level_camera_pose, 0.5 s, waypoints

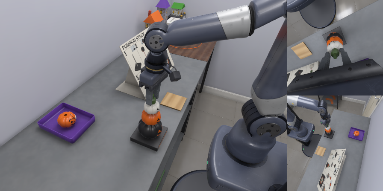R 46 424 511, -1 100 -1, -55 -1 -83, 35. Base. Camera 630, 2 63 78, 100 -3 0
R511606378499600499445499417035 B500500500

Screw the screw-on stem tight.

R511606378500600499549500413035
